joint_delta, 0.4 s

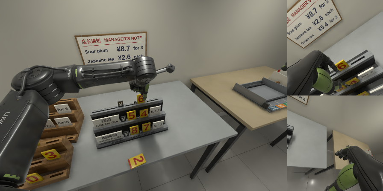R joints 138 67 -91 103 -84 98 -144, 412 -337 476, 0 0 -100, 100 0 0, 96, tips 15 -12 123, 21 106 124, 4 106 125, -13 107 122, -28 104 102. L joints 100 24 -90 95 59 -94 97, 563 83 261, 7 -4 -100, -89 -44 -5, 15, tips 15 -25 124, 15 -68 125, 7 -43 74, -9 -39 65, -21 -38 59. Torso joints 478. Base. Head 9 37. Camera 109 11 610, 79 12 -61, 15 -99 0

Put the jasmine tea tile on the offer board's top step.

R498503499502499498499500t500500500 L544656509616537484410499t500500500i500500500m500500500r500499501l500499501 T502 B500500500
